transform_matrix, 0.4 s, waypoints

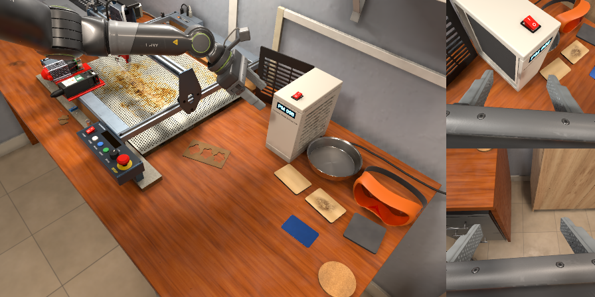R 517 -249 194, 52 51 -68, 73 -68 5, 110. L 564 565 190, 75 -6 -66, -9 -100 -1, 75. Camera 477 -111 704, -1 68 -73, 100 3 2
right matrix: 0.435 0.734 0.522 0.517 0.527 -0.677 0.513 -0.249 0.730 0.052 -0.682 0.194; gripper: 0.110
left matrix: 0.655 -0.086 0.750 0.564 -0.061 -0.996 -0.061 0.565 0.753 -0.006 -0.658 0.190; gripper: 0.075

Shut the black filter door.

right matrix: 0.434 0.734 0.522 0.517 0.527 -0.677 0.514 -0.249 0.731 0.052 -0.681 0.157
left matrix: 0.655 -0.087 0.751 0.564 -0.061 -0.996 -0.062 0.565 0.753 -0.006 -0.658 0.191
